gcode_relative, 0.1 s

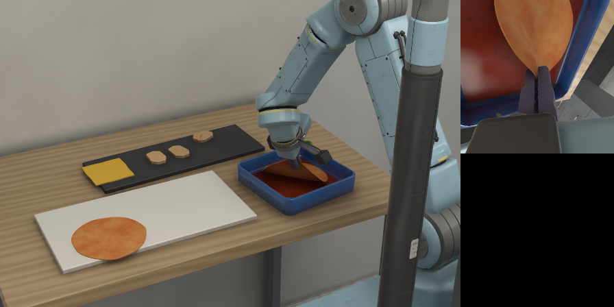R 481 17 71, 27 -42 -86, 48 -72 50, 2. Camera -763 842 888, 78 -41 -47, -47 -88 -1

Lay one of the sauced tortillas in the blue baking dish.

G91 G1 X-7.4 Y7.2 Z-9.3 A0.0 B0.0 C0.0 S0.4
